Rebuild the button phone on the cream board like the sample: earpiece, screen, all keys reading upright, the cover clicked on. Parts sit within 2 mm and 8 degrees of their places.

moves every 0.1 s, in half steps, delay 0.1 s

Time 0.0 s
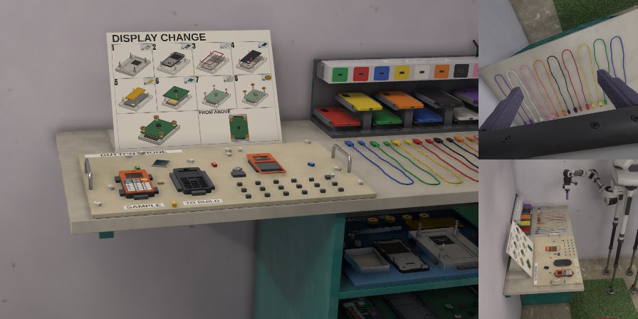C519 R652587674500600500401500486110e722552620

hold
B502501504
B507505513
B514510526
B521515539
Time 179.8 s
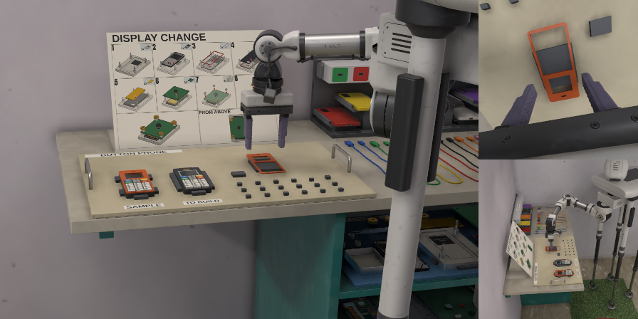C519 R521641687501600500403501475067e609575666

R498526500
R498528500
R500526498
R500520500
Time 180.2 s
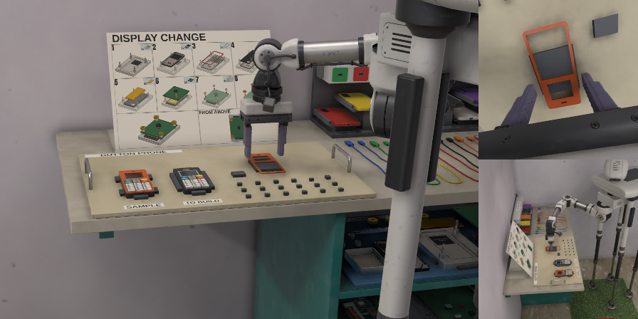C519 R521646687501600500403501475067e609577666

R500514500
R500510500
hold
hold
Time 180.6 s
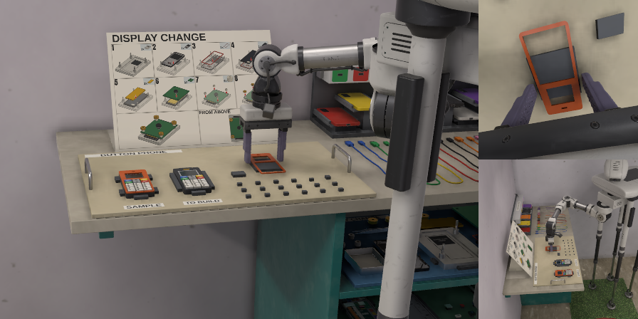C519 R521649687501600500403501475067e609579666

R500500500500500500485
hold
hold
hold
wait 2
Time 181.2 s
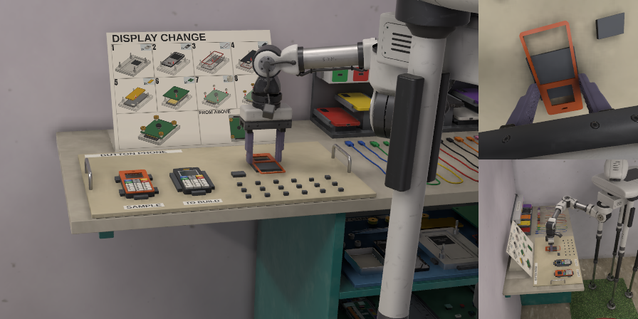C519 R521649687501600500403501475058e609579667

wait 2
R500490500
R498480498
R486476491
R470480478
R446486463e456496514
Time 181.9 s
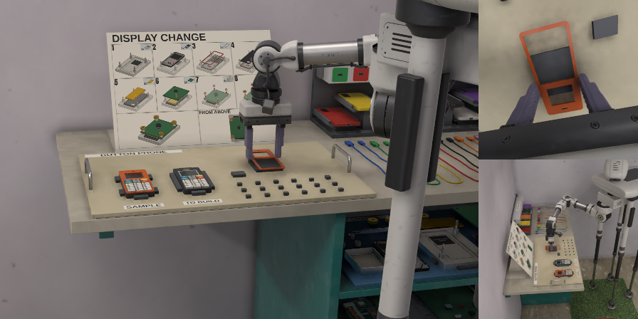C519 R520646686501600500403501475058e608577667

R429490449e439500518
R419494441500498500500e424500519
R414498438e422502518
R412500438
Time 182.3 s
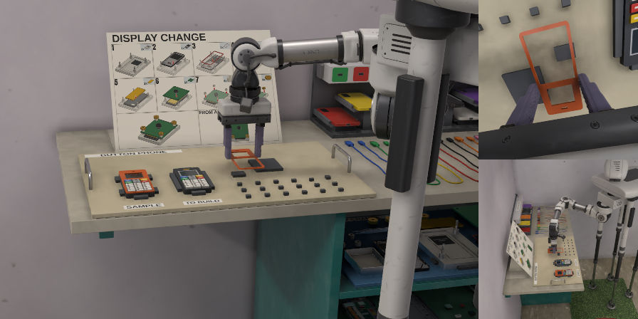C519 R506643676501600500403501474058e596577670

R414502438
R419504443
R429508449
R448512463
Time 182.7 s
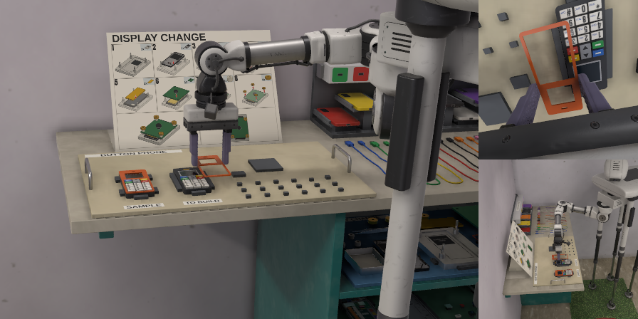C519 R488644663501600501403501474058e578577672

R467512475
R483508489
hold
hold
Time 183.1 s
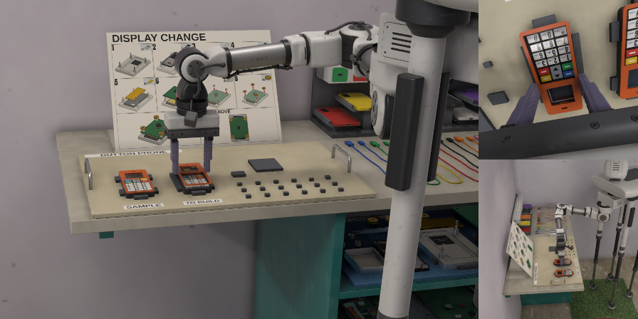C519 R480646657501600501403501474058e569578672

hold
R500502500
R500506500
R500508500
R500508500
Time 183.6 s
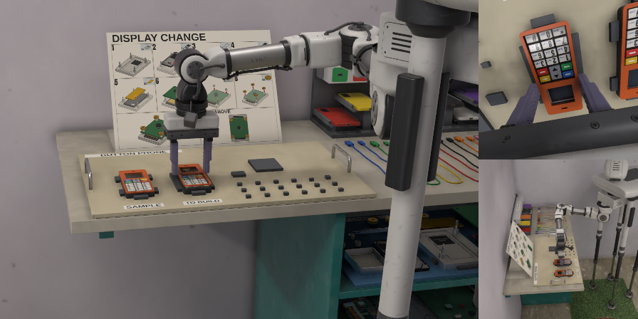C519 R480647657500600501403500474058e569579672

hold
hold
R500502498
hold
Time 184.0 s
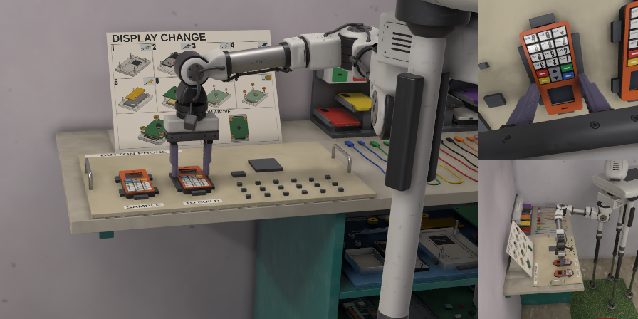C519 R480648658500600501403500474058e569579672

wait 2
R500502500500500500510
R500502500500500500507
hold
R500500500
